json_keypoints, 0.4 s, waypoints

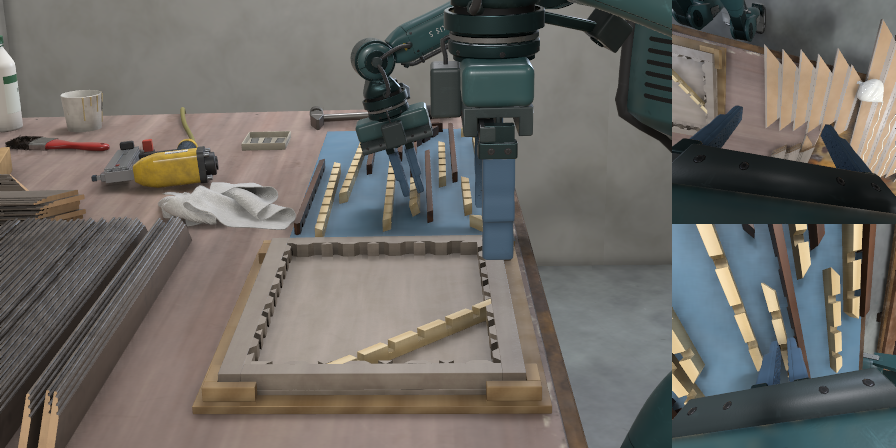R 395 -475 34, -27 0 -96, -96 1 27, 11. L 328 420 266, 0 -1 -100, 1 100 -1, 110. Base. Camera 380 1216 516, 8 -95 -30, -100 -7 -4
{"right": {"points": [426.7, -474.5, 150.2, 409.8, -475.1, 30.4, 379.8, -474.9, 38.6]}, "left": {"points": [327.5, 421.2, 385.7, 328.4, 485.2, 265.1, 327.3, 355.2, 266.2]}, "base": [0.0, 0.0, 0.000]}

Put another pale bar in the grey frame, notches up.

{"right": {"points": [398.4, -475.4, 154.1, 405.0, -476.0, 33.9, 385.0, -475.8, 34.5]}, "left": {"points": [327.6, 420.6, 386.1, 328.5, 484.7, 265.6, 327.4, 354.7, 266.6]}, "base": [0.0, 0.1, 0.000]}
